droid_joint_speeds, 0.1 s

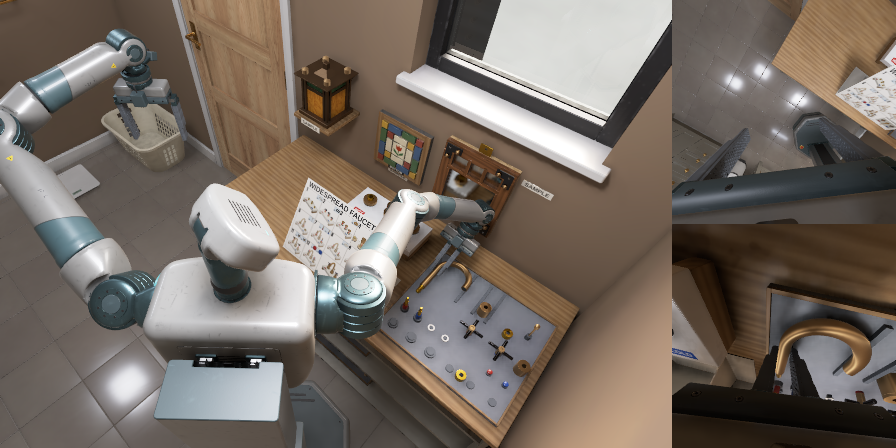R joints 73 17 114 51 79 99 148, 480 -562 34, -37 45 -81, -65 -75 -12, 22. L joints 129 45 -112 89 -63 98 -139, 605 321 514, 0 0 -100, 0 -100 0, 128. Torso joints 822. Base. Camera -328 -185 1279, 63 -1 -78, 2 -100 2

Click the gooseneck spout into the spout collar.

[0.03, -0.01, -0.02, 0.06, -0.02, 0.01, -0.04, 1.00, 0.00, 0.00, 0.00, 0.00, 0.00, 0.00, 0.00, 0.00, 0.000, 0.000, 0.000, 0.00]
